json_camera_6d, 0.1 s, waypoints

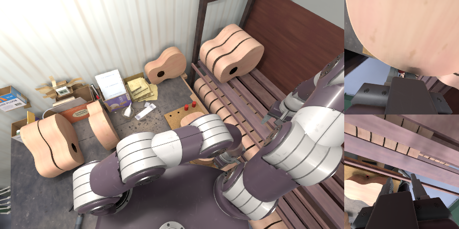R 440 43 718, 0 51 86, 83 48 -28, 50. L 231 239 794, -1 51 86, 80 -51 32, 20. Base. Camera 1657, 0 -52 -86
{"right": {"position": [0.440, 0.043, 0.718], "rotation": [0.552, -0.716, 0.427, 0.834, 0.477, -0.278], "gripper": 0.050}, "left": {"position": [0.231, 0.239, 0.794], "rotation": [-0.599, -0.690, 0.406, 0.800, -0.509, 0.316], "gripper": 0.020}, "base": [0.000, 0.000, 0.000]}

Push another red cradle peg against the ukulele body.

{"right": {"position": [0.441, 0.043, 0.719], "rotation": [0.552, -0.715, 0.429, 0.834, 0.477, -0.277], "gripper": 0.050}, "left": {"position": [0.231, 0.247, 0.807], "rotation": [-0.599, -0.688, 0.410, 0.801, -0.509, 0.317], "gripper": 0.000}, "base": [0.000, 0.001, 0.001]}
